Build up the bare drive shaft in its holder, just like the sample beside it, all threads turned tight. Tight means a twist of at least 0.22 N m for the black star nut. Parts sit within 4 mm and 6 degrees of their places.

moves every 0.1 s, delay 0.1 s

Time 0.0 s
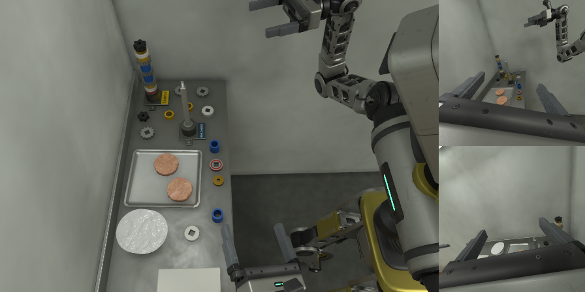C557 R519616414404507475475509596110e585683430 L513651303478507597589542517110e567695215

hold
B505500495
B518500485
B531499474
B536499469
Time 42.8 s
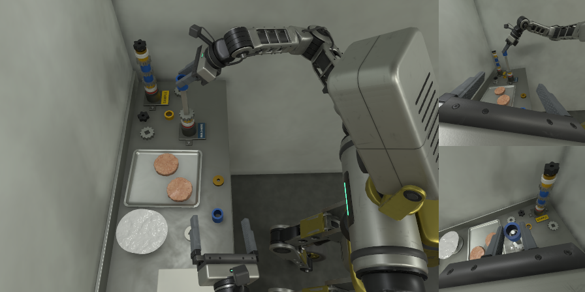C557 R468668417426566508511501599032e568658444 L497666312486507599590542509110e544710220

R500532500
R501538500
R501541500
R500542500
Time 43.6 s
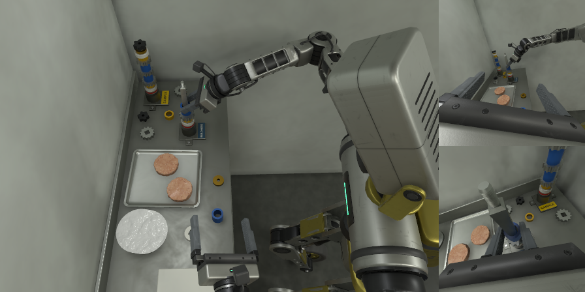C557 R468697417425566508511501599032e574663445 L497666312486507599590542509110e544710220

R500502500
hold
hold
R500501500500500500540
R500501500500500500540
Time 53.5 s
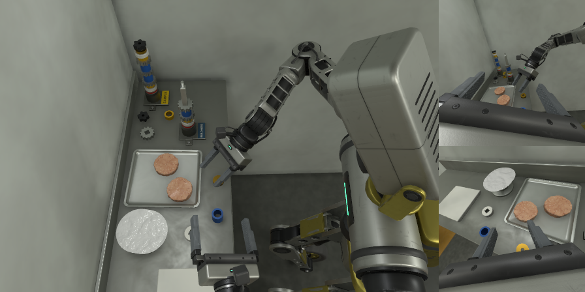C557 R490709357438566457443500582064e565670442 L497666312486507599590542509110e544710220

R518507454500485499500e474512486
R514513465500491500500e479514485
R508513479
R503507491500499500500
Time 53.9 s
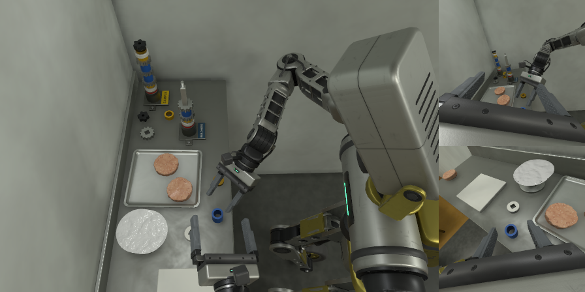C557 R496713339448566446428500570064e554676436 L497666312486507599590542509110e544710220

hold
hold
hold
R496511496500500500494
R493523493
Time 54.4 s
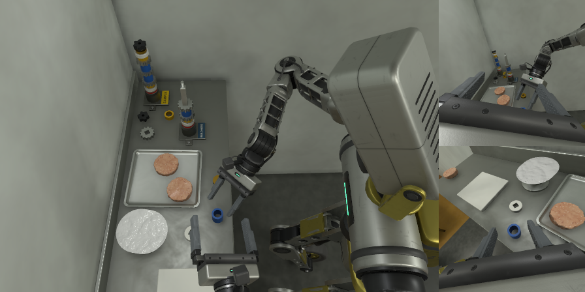C557 R497714338448566446428500569064e553678435 L497666312486507599590542509110e544710220

R494526493
R497521496
R499512499
R500505500
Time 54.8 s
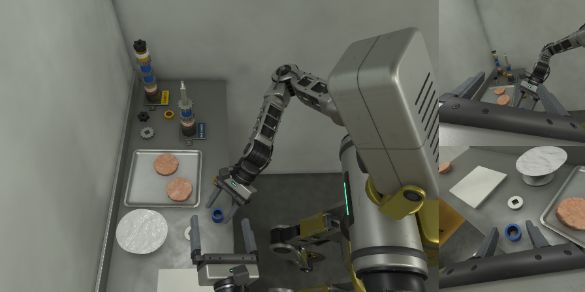C557 R494724336448566446428500569058e551684432 L497666312486507599590542509110e544710220

hold
hold
R500499500500500500460
R500499500500500500460
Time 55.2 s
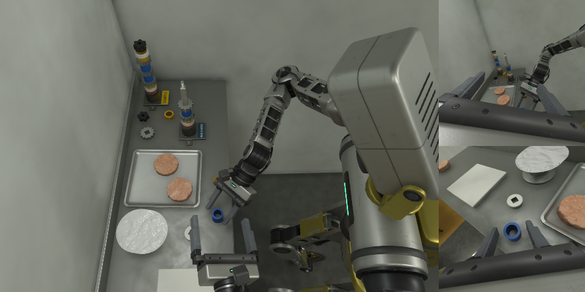C557 R494725336448566446428500569058e552685431 L497666312486507599590542509110e544710220

R500500500500500500460
R500500500500500500490
R500498501500500500490
R499486504500500500490
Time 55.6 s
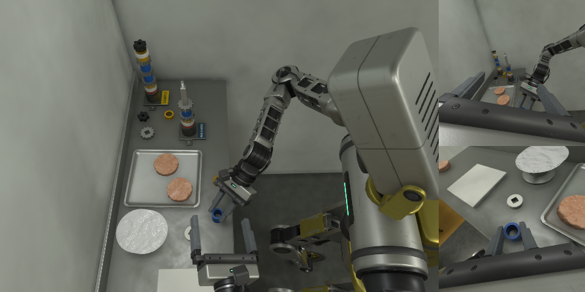C557 R494725336448566446428500569033e552685431 L497666312486507599590542509110e544710220

R498472510500501500500e500480509
R497464521500505500500
R495462531500509500500
R493463538500511500500
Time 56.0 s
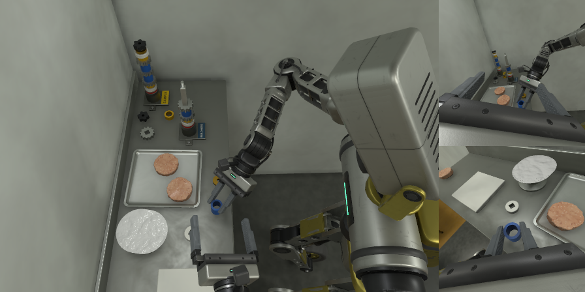C557 R493714341446566448430500572033e553677435 L497666312486507599590542509110e544710220

R492465541500512500500
R491467542500513500500
R490468543500514500500
R489468544500515500500
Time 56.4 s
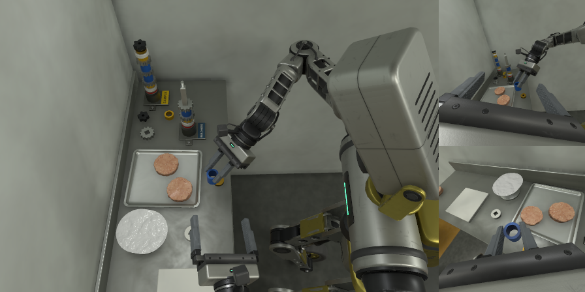C557 R490699358438566458444500583033e563667442 L497666312487507599590542509110e544710220

R489468544500515500500
R488469544500515500500
R487469544500515500500
R486468542500515500500
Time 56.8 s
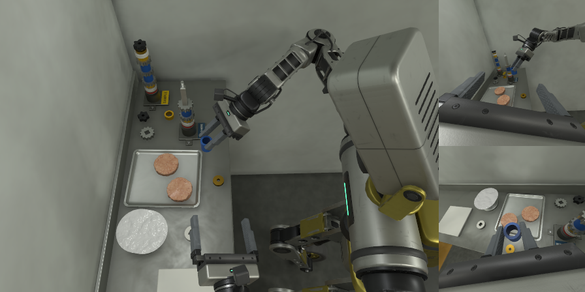C557 R485685378430566473464500593033e572660445 L497666312487507599590542509110e544710220

R485467542501515500500e501490501
R483467541501514500500e495491500
R481468540500513500500e492494500
R479470539500512500500e486496498
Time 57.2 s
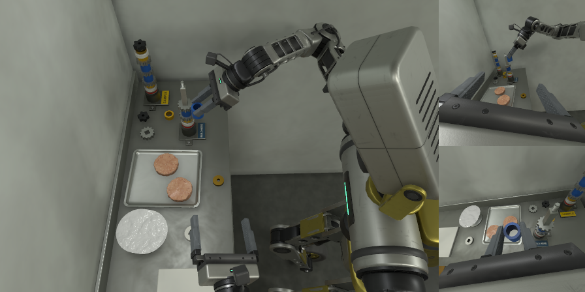C557 R479670396426566489486500599033e573656445 L497666312486507599590542509110e544710220

R478472538500511500500e486496496
R481483534500508500500
R486493529501504501500
R492498518
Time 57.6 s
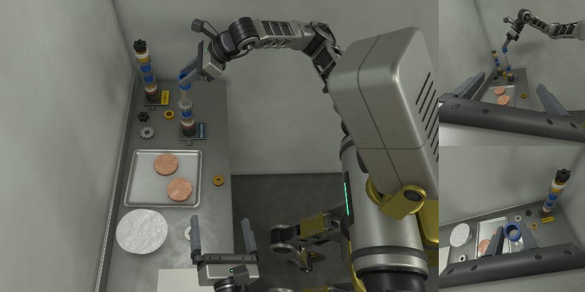C557 R471660411426567500500501600033e568654444 L497666312486507599590542509110e544710220

hold
hold
hold
R501505500
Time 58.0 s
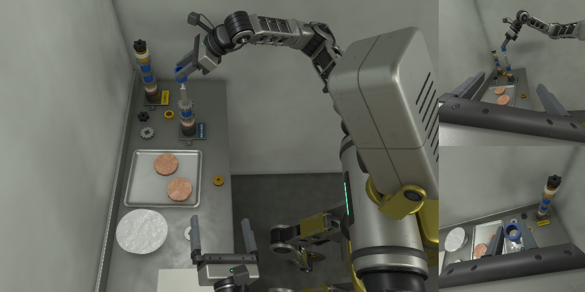C557 R468659417425566502502500600033e568655444 L497666312486507599590542509110e544710220

R501510500
R500514499
R500518499
R500521500
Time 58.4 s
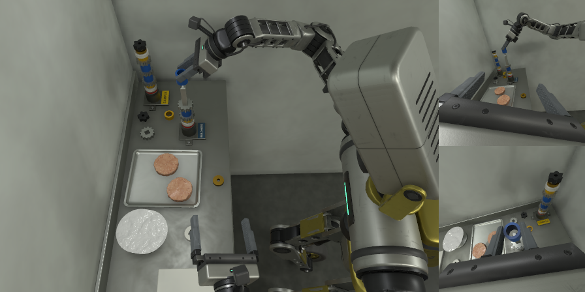C557 R468663417425566502502500600033e569655445 L497666312486507599590542509110e544710220

R500522501
R500526500
R500531499
R500532500
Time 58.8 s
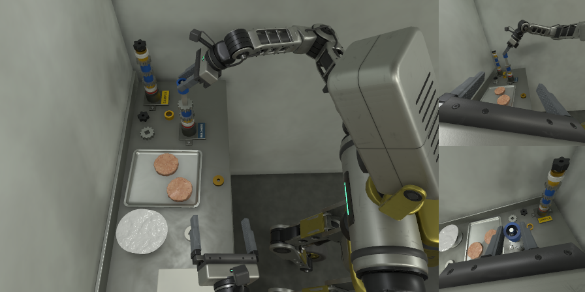C557 R468671417425566502502500600033e572657445 L497666312486507599590542509110e544710220

R500529501
R500521500
R501513500
R501506500
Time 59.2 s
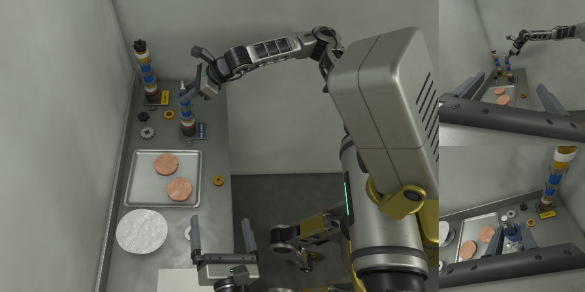C557 R468685417425566502502500600033e574659446 L497666312486507599590542509110e544710220

hold
hold
R500501500500500500540
R500501500500500500540
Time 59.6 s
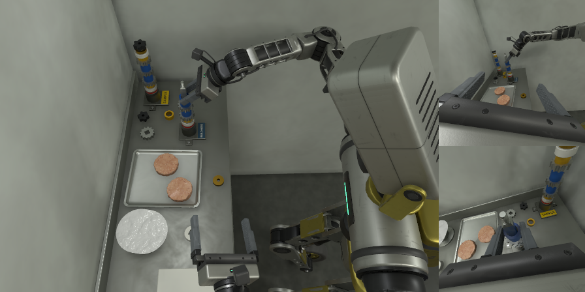C557 R468686417425566502502500600033e575659446 L497666312486507599590542509110e544710220

R499500500500500500529
hold
R507498499
R521497496
